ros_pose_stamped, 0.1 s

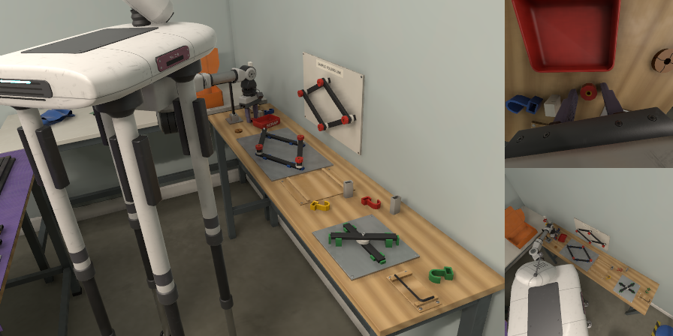R 878 16 17, 0 -2 -100, -95 31 -1, 43. Base. Camera -803 -767 723, 80 38 -47, 39 -92 -9
pose: {position: {x: 0.8784, y: 0.0160, z: 0.0169}, orientation: {x: 0.588, y: -0.809, z: 0.009, w: 0.005}}
gripper: {position: 0.0430}
base: {forward: 0.0000, left: 0.0000, turn_left: 0.000}

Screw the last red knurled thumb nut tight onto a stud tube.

pose: {position: {x: 0.8783, y: 0.0162, z: 0.0148}, orientation: {x: 0.587, y: -0.809, z: 0.009, w: 0.004}}
base: {forward: -0.0002, left: -0.0001, turn_left: 0.000}
